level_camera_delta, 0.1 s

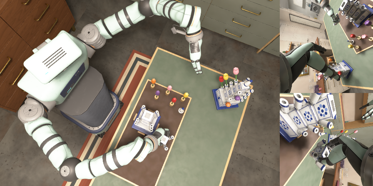R 107 943 67, 40 88 -24, 50 0 86, 29, tips 13 17 104, 18 59 106, 3 59 105. L 246 787 378, 44 90 -1, 2 0 100, 81, tips 13 10 103, 18 -89 104, 3 -90 105. Base. Camera 1102, 0 96 29, 100 0 0

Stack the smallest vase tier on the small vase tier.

R488453516500498500485t501516497i500489497m500495498 L500500500t500500500i500500500m500500500 B500500500
